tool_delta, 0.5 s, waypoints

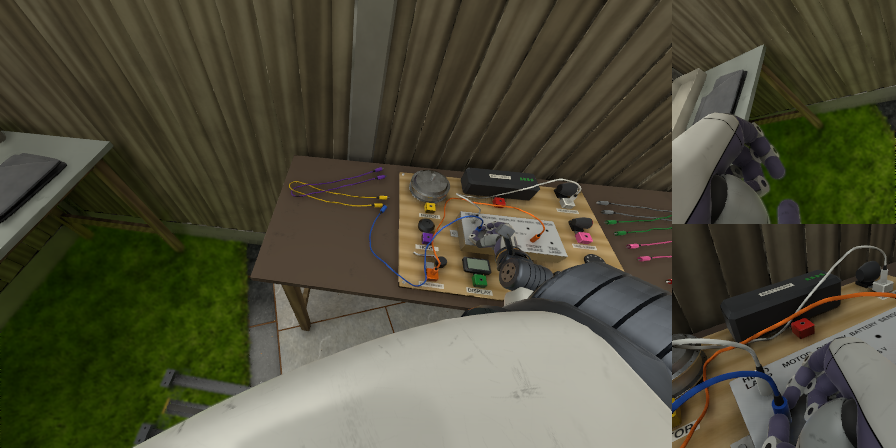R 397 615 405, -36 70 62, 81 -10 58, 1, tips 21 35 106, 18 58 109, 6 45 63, -10 43 56, -22 42 50. L -563 338 66, 0 100 0, 37 0 -93, 10, tips 17 -29 107, 18 -65 108, 6 -43 74, -10 -40 66, -21 -40 59. Base. Head -22 55. Camera 1474, 0 82 57, 100 0 0

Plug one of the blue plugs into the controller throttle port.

R501502502500500501508t500495500i499505500m500500500r500500500l500500500 L501500500500500500501t500500500i499500500m500500500r500500500l500500500
